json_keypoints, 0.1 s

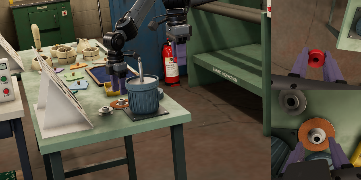R 290 -136 69, 0 0 -100, 0 -100 0, 54. L 261 257 255, 0 0 -100, -29 -96 0, 32. Base. Camera 1122 1438 644, -47 -82 -31, -84 53 -11
{"right": {"points": [289.0, -135.7, 189.1, 289.4, -99.1, 69.0, 289.6, -173.3, 69.3]}, "left": {"points": [260.6, 258.1, 375.1, 253.5, 232.5, 255.2, 268.8, 282.5, 255.0]}, "base": [0.0, 0.0, 0.000]}

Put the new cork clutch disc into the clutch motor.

{"right": {"points": [288.6, -136.2, 183.2, 288.9, -99.5, 63.1, 289.2, -173.8, 63.4]}, "left": {"points": [260.7, 258.1, 375.2, 258.3, 247.9, 255.2, 264.2, 267.1, 255.1]}, "base": [-0.1, -0.1, 0.000]}
